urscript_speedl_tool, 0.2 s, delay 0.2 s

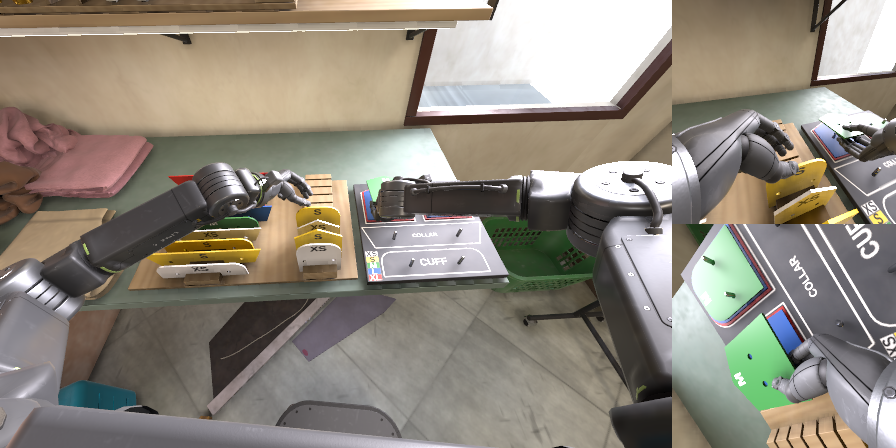R 126 498 497, -18 28 94, 29 93 -22, 0, tips 14 35 103, 18 47 105, 3 42 104, -10 38 102, -23 41 92. L -66 422 415, 66 75 4, 5 0 -100, 14, tips 12 -26 105, 19 -52 105, 5 -53 105, -8 -33 56, -18 -33 50. Base. Head 4 51. Camera 582, 0 78 63, 100 0 0

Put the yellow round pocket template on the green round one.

speedl(in_tool([0.000, 0.000, 0.000, 0.00, 0.00, 0.00]), a=5) # right
rq_move(255) # right
set_thumb([-0.006, -0.003, 0.003]) # right
set_index([-0.001, -0.005, -0.006]) # right
set_middle([0.000, 0.000, 0.000]) # right
set_ring([-0.003, 0.005, 0.003]) # right
set_little([0.000, 0.000, 0.000]) # right
speedl(in_tool([0.000, 0.000, 0.000, 0.00, 0.00, 0.00]), a=5) # left
rq_move(209) # left
set_thumb([0.000, 0.000, 0.000]) # left
set_index([0.000, 0.000, 0.000]) # left
set_middle([0.000, 0.000, 0.000]) # left
set_ring([0.000, 0.000, 0.000]) # left
set_little([0.000, 0.000, 0.000]) # left
set_base([0.000, 0.000, 0.00])
set_head([0.00, 0.00])
